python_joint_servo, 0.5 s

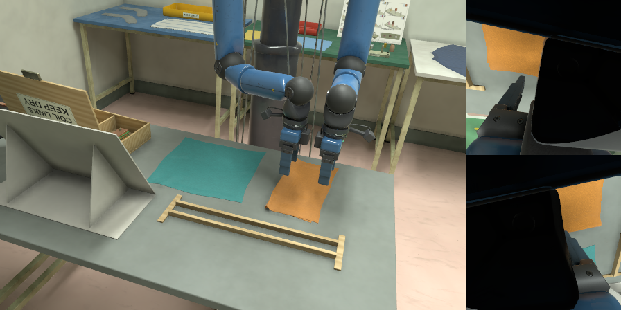R joints -30 0 101 0 -101 -33, 390 -39 71, 0 -1 -100, 89 -45 1, 74. L joints -24 6 95 0 -101 -93, 441 60 72, 0 1 -100, -89 45 0, 74. Torso joints 766. Base. Camera 1346 -312 672, -85 10 -51, 8 100 5
right.servo_j([-0.523, 0.002, 1.769, -0.007, -1.771, -0.580])
right.gripper.move(0.074)
left.servo_j([-0.410, 0.106, 1.651, -0.005, -1.761, -1.632])
left.gripper.move(0.074)
torso.move(0.766)
base.move(0.000, 0.000, 0.000)

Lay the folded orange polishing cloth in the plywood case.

right.servo_j([-0.531, 0.006, 1.613, -0.003, -1.627, -0.553])
left.servo_j([-0.417, 0.100, 1.504, -0.005, -1.607, -1.640])
